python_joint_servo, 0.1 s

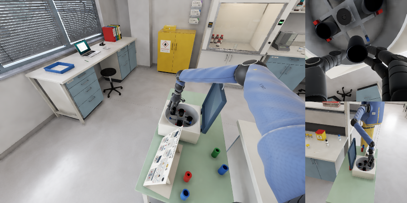R joints 88 37 -116 69 -58 8 3, 934 -377 220, 8 7 -99, -53 85 1, 42, tips 0 -33 176, 15 33 178, -15 30 178. Torso joints 910. Base. Head -11 40. Camera 143 -24 1014, 75 -14 -65, -19 -98 0
arm.servo_j([1.533, 0.647, -2.020, 1.198, -1.007, 0.139, 0.052])
arm.gripper.move(0.042)
arm.move_thumb(0.000, -0.033, 0.176)
arm.move_index(0.015, 0.033, 0.178)
arm.move_middle(-0.015, 0.030, 0.178)
torso.move(0.910)
base.move(0.000, 0.000, 0.000)
head.move(-0.192, 0.698)

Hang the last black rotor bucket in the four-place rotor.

arm.servo_j([1.531, 0.650, -2.019, 1.206, -1.003, 0.132, 0.055])
arm.gripper.move(0.028)
arm.move_thumb(0.000, -0.019, 0.172)
arm.move_index(0.015, 0.023, 0.175)
arm.move_middle(-0.015, 0.017, 0.175)
head.move(-0.190, 0.698)
